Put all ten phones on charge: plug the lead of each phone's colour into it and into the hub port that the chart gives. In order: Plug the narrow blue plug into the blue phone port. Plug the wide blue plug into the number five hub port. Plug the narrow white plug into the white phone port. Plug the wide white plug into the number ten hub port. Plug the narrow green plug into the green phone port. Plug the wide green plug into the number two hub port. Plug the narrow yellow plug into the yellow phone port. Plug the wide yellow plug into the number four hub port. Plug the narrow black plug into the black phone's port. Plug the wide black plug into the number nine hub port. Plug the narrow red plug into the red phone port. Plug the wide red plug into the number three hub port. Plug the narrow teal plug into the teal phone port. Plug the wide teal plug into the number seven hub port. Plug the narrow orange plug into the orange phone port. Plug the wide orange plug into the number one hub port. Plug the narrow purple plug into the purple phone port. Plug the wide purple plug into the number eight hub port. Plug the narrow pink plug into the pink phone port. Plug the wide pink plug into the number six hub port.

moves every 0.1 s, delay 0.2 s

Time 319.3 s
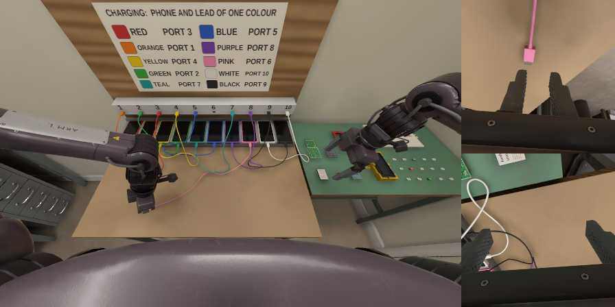C555 R588619322475597503488500401110e629549250 L418646290464592484539499408026e392532287 E500555

L498501500500503500500
hold
hold
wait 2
L499500500
hold
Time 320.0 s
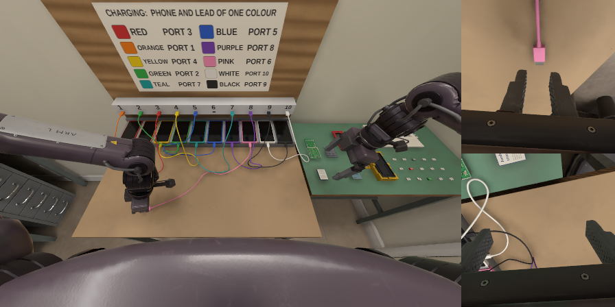C555 R588619322475597503488500401110e629549250 L415648291463592489527499404026e390533286 E500555

hold
L499500499
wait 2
L501512499501494500500e500513504
L502523499501489500500e499525506
L501524498500491500500e499527505
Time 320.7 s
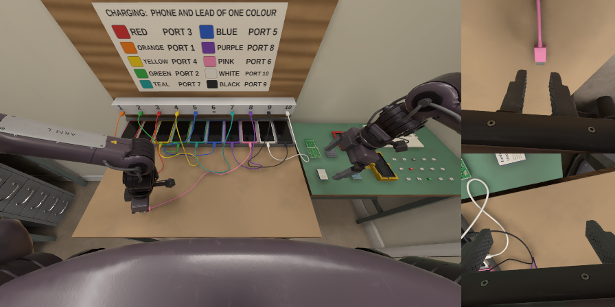C555 R588619322475597503488500401110e629549251 L415649292463592489528500404026e390533286 E500555

L500520499500495500500e498524502
L499512499
L499505498
L500502499500500500474
hold
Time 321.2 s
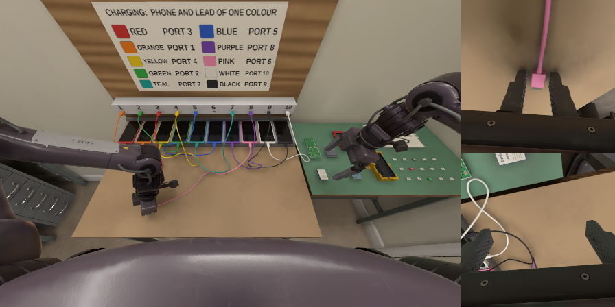C555 R588619322475597503488500401110e629549250 L416659291464592485539500408026e389545288 E500555

hold
hold
hold
hold
hold
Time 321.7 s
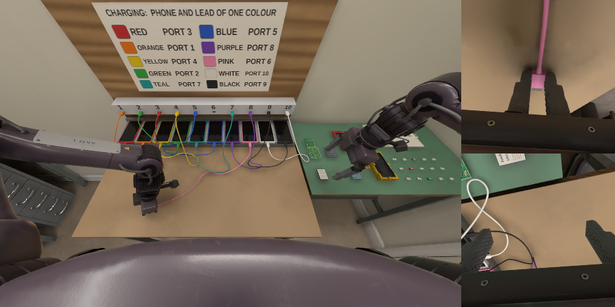C555 R588619322475597503488500401110e629549251 L416659291464592484539500408015e389545289 E500555

hold
L499490499500492499500
L500478498500483499500
L507473497500476500500
L515473496500470500500
L523476498500466500500
L529480501500464500500e504494503
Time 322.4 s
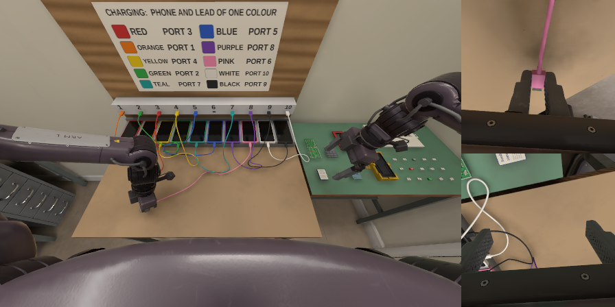C555 R588619322475597503488500401110e629549250 L418651291469592477559500420015e387542284 E500555

L533483504499464500500e508488507
L535484506499463500500e507491506
L536484509500463500500e502498502
L537484512500463500500e500502501
L536484514500463499500e499503499
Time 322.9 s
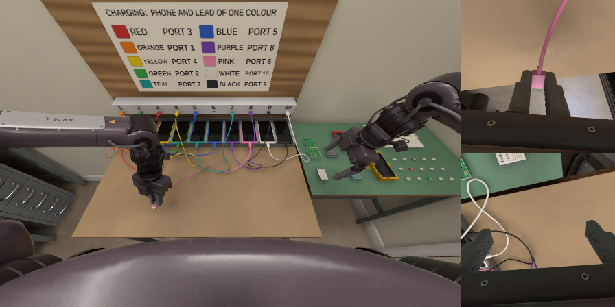C555 R588619322475597503488500401110e629549250 L434640292490592462597500476015e388538285 E500555

L536484518500463499500
L535484522500463500500
L534485524500463500500
L532485527500463499500
L530486529500463499500
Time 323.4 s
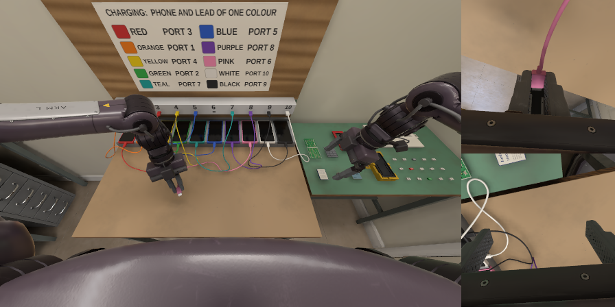C555 R588619322475597503488500401110e629549250 L455631302518592465589500545015e387539285 E500555

L528488531500463500500
L525490533500463500500
L522493535501463500500
L520496536501463500500
L516498536500463499500
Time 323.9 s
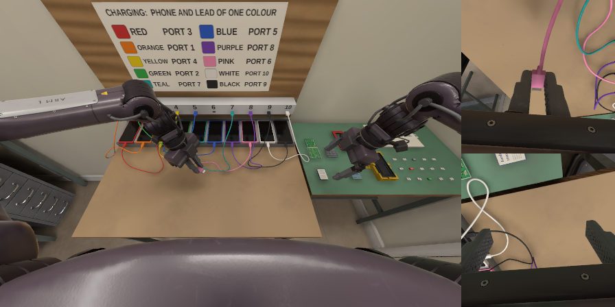C555 R588619322475597503488500401110e629549250 L471624320536592485537501593015e388543286 E500555

L513499536500464499500e512504511
L510499536501463500500e512503512
L507498535501463500500e515502513
L504499533500463500500
L501500532500463500500
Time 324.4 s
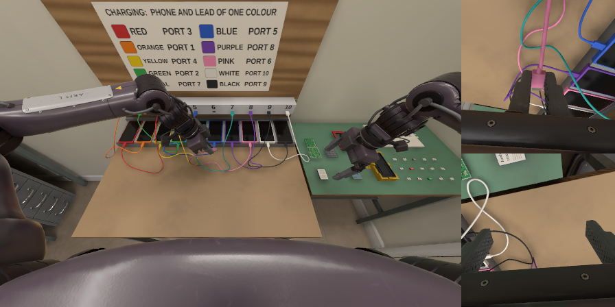C555 R588619322475597503488500401110e629549250 L480623340537592513468500595015e393546291 E500555

L498499529501463500500
L496499527501463500500
L494499526500464500500e527498516
L493500526500464500500
L493501532500468500500
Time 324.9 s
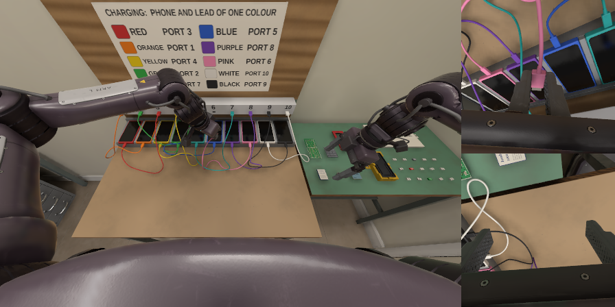C555 R588619321475597503488500401110e629549250 L481623358520592534413500550015e403547299 E500555

R499499499 L494502538500474500500
L496503540501485500500
L498503539501495500500
L498501532e525499507
L499500523
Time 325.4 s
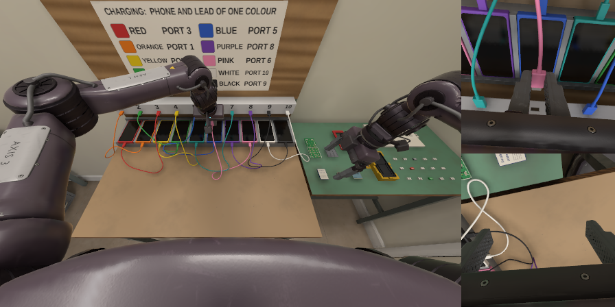C555 R587618321475597503488500401110e628549250 L478624378500592539400500500015e419547307 E500555

L499499511
L499499502
hold
hold
hold
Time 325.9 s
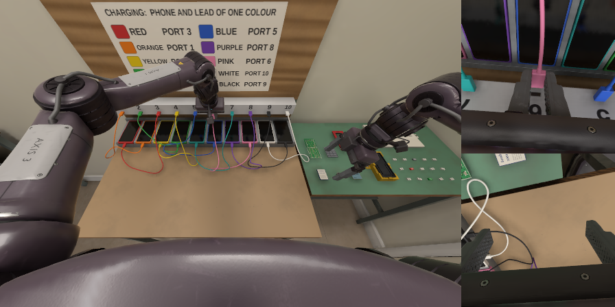C555 R587619321475597503488500401110e629549250 L478625389500592540400500499015e427548309 E500555

hold
L499499501
L500499504
L500499505
L499499504
L498499504
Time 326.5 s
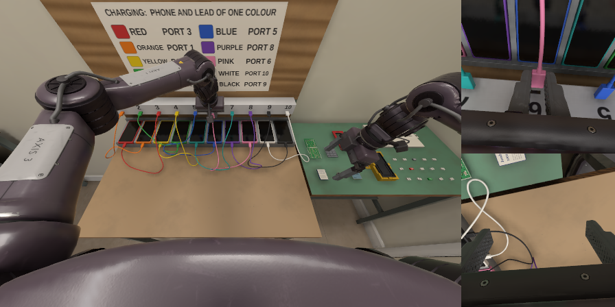C555 R587619321475597503488500401110e629549250 L478625390500592539400500499015e428548309 E500555

L499499504
L499499505
L499499507501500500500
L499499509
L499499509
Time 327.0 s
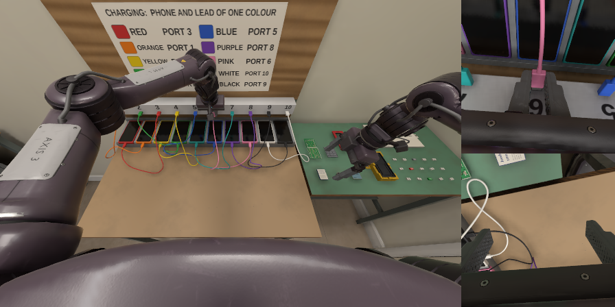C555 R587619321475597503488500401110e629549250 L478625393500592539400500499015e431548310 E500555

L499499508502500500500
hold
hold
L498499503
L499499502502500500512
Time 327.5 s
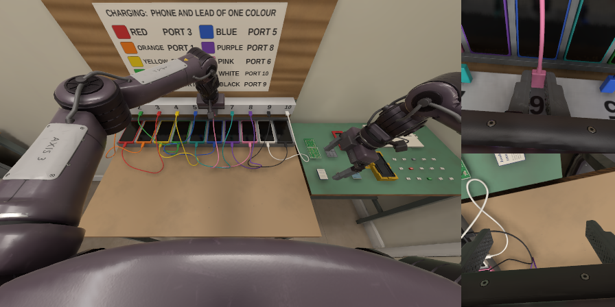C555 R587619322475597503488500401110e629549251 L478625395499593538400499500015e434549311 E500555

hold
L499499502
hold
hold
hold
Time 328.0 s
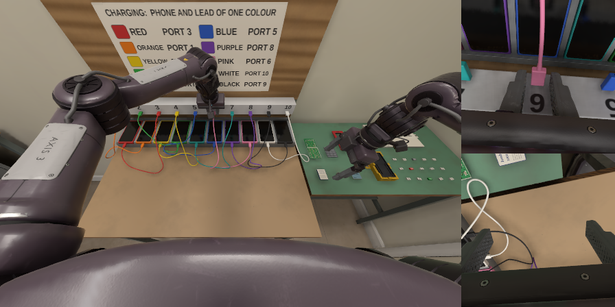C555 R587619321475597503488500401110e629549250 L478625395499592539400499499027e434548310 E500555

L498497497
L499488493
L499479486
L499477472
L499481458500502500517
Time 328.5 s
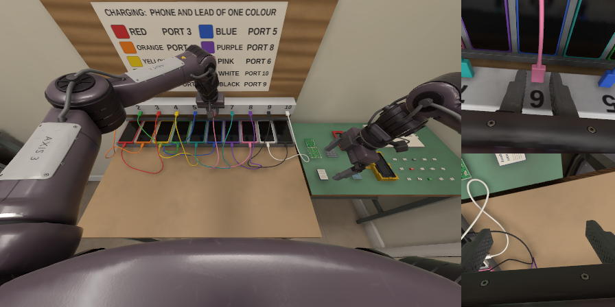C555 R587619321475597503488500401110e629549250 L478622393499592539400499500027e432547309 E500555

L500487448500507499500e465493490
L500495441499512499537e463496487
L501502438499516500500e464501485
L502505438499519500540e468504485
L502507437499520500540e470506484
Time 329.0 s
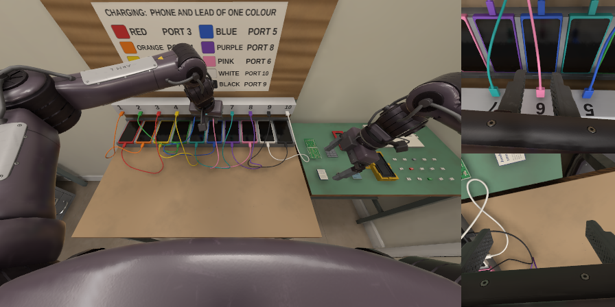C555 R587619321475597503488500401110e629549250 L478615367505592539401500513036e413543304 E500555

L502508438499519500540e475505485
L501508441499518500530e478504485
L500507447499516500523
L500505458499513500500
L500503471499509500500
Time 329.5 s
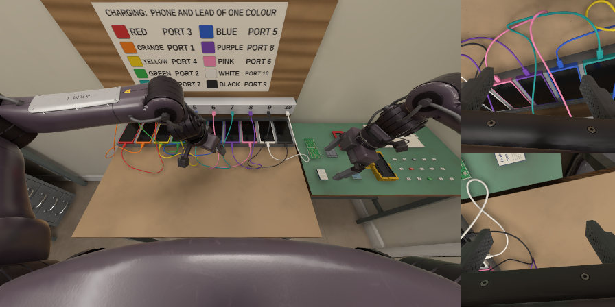C555 R588619321475597503488500401110e629549250 L480618334518592535411500547108e397545295 E500555

L500502484499505500500
hold
hold
hold
L487499498500504500500
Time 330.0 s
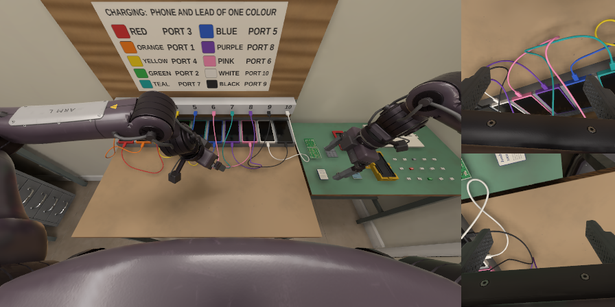C555 R588619322475597503488500401110e629549250 L480619324522592532417500556110e393546292 E500555

L473499498499510501500
L460499497498514502500
L451499497498517502500
L446499497498519502500e471501454
L444500496498520503500e476500456
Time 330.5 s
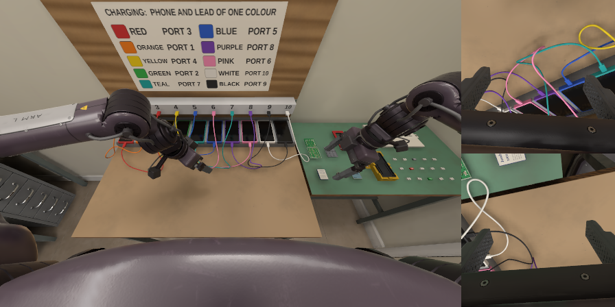C555 R587618321475597503488500401110e629549250 L467619323525593526428500569110e383547282 E500555

L443499497498520503500e484500462
L442499497498519503500
L442499498499519504500
L443499498499519504500
L448499498499517503500
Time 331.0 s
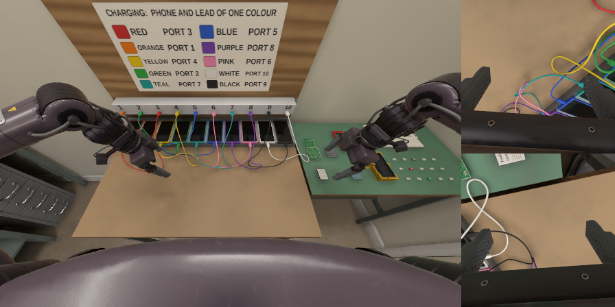C555 R588619322475597503488500401110e629549251 L436619322528595513458500591110e371548257 E500555

L454499498499515503500
L465499499500512503500
L476499500500508502500
L488500499500504502500
L497500499
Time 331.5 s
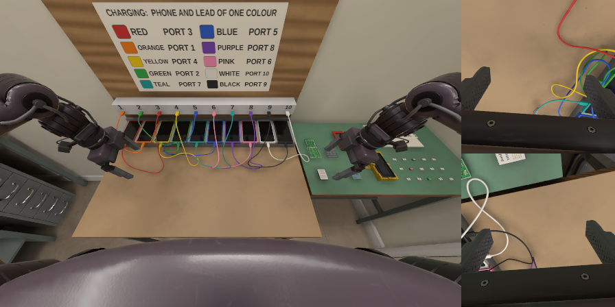C555 R588619322475597503488500401110e629549251 L411619322526597504485500599110e369549250 E500555

hold
hold
hold
hold
hold
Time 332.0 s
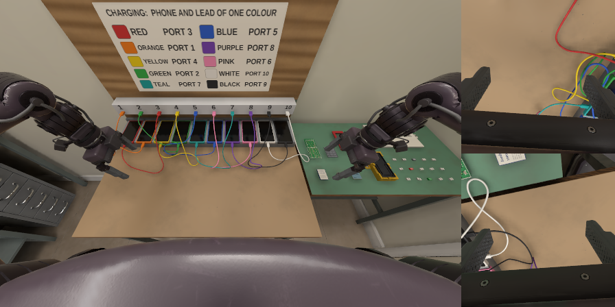C555 R588619322475597503488500401110e629549251 L409619322524597503487500599110e369549250 E500555

hold
hold
hold
hold
hold
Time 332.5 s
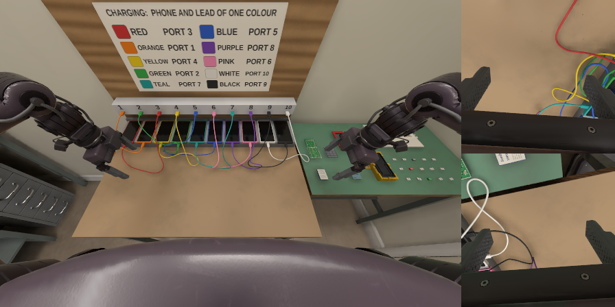C555 R588619322475597503488500401110e629549251 L409619322524597503487500599110e369549250 E500555

done
